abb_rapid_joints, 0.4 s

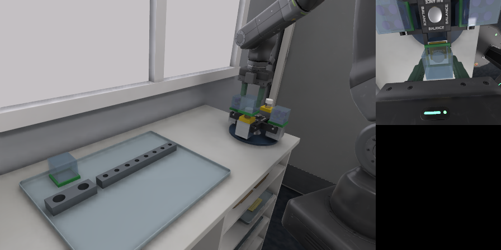R joints -6 34 90 -2 56 -108, 537 -25 987, 1 -3 -100, -91 -41 1, 53. Torso joints 484. Base. Camera -130 561 1264, 81 -41 -42, -41 -91 8
MoveAbsJ [-5.6,33.7,89.9,-1.9,56.1,-107.6], vmax, fine, tool0;
g_MoveTo 53.3;
Set_torso [484.2];
Set_base [0.0,0.0,0.0];

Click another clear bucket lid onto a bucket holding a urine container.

MoveAbsJ [-5.5,36.1,91.4,-2.0,52.1,-107.6], vmax, fine, tool0;
g_MoveTo 43.4;
Set_base [0.0,-0.1,0.0];
